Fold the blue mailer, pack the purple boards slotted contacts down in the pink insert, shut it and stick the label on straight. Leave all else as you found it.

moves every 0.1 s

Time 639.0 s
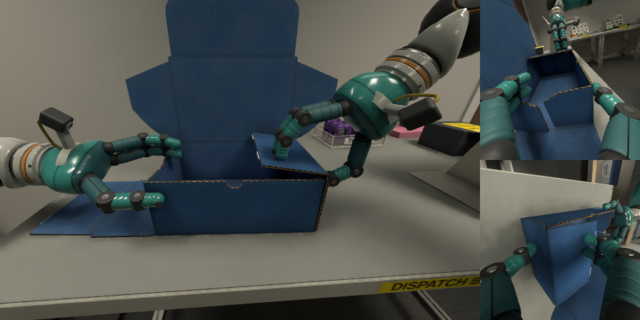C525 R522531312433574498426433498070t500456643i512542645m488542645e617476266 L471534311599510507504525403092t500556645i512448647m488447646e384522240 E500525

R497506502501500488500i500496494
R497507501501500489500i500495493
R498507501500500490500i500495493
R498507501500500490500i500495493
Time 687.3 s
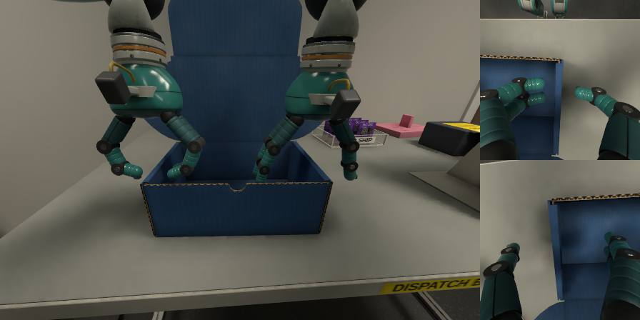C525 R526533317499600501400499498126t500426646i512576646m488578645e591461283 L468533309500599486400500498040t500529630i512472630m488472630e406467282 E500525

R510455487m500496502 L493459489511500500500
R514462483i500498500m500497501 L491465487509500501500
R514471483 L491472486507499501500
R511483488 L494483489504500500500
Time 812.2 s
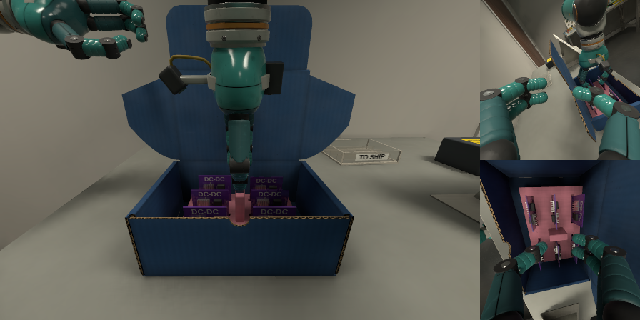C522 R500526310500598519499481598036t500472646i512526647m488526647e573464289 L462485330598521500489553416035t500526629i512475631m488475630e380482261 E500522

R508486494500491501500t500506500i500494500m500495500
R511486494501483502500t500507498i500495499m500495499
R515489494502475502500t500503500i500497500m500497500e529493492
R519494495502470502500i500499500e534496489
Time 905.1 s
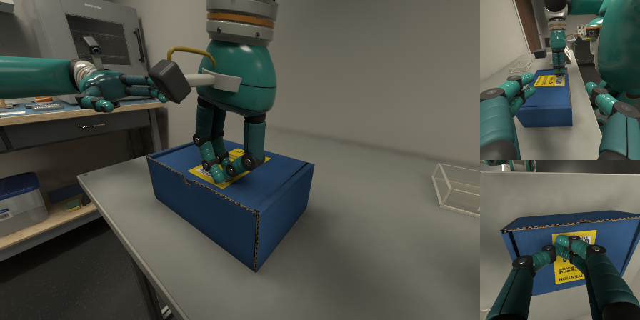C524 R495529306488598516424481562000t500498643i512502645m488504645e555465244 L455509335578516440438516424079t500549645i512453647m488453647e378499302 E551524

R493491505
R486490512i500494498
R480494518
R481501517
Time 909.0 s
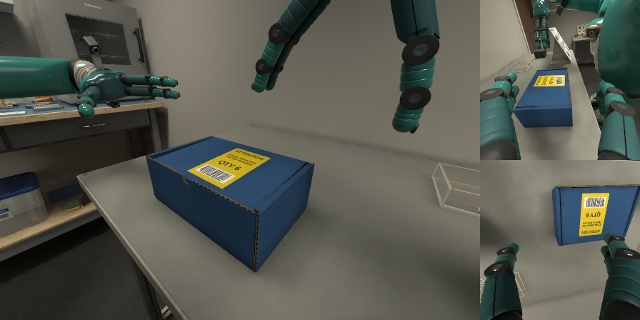C524 R522504303488598516424480562126t500425645i512573647m488574647e571453232 L455509335578516440438516424126t500576645i512427647m488426647e378499302 E551524

R500500501
hold
hold
hold
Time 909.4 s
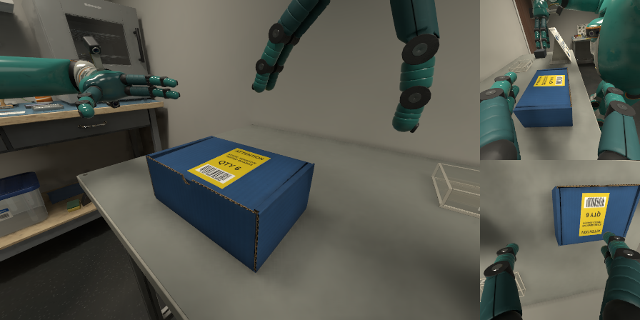C524 R522504303488598516424481562126t500425645i512573647m488574647e571453233 L455509335578516440438516424126t500576645i512427647m488426647e378499302 E551524

hold
hold
hold
hold
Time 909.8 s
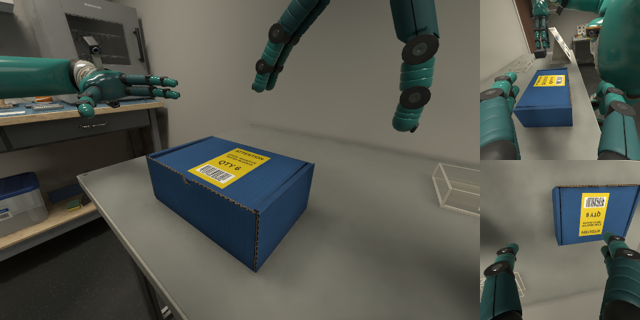C524 R522504303488598516424481562126t500425645i512573647m488574647e571453232 L455509335578516440438516424126t500576645i512427647m488426647e378499302 E551524

done
